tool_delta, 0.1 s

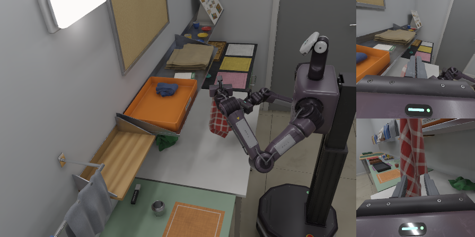R 223 1088 1490, -78 1 -62, -62 0 78, 37. L 144 835 1417, 4 10 99, 100 0 -4, 2. Base. Camera 1324, -5 59 80, 100 8 0

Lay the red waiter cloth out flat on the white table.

R501497502499500500497 L500500500500500500498 B500500500
